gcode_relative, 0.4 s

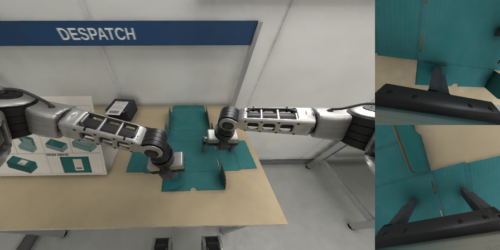R 428 -141 836, 10 0 -99, -2 -100 0, 110. L 314 42 841, 0 -18 -98, -2 -98 18, 0. Base. Head -1 46. Camera 117 -1 1311, 70 -2 -71, -3 -100 0

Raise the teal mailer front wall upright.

T1 G91 G1 X0.3 Y0.2 Z-7.6 A0.1 B-0.2 C0.1 S110.0
T2 G91 G1 X-54.0 Y3.6 Z31.4 A7.3 B-0.4 C0.1 S0.0
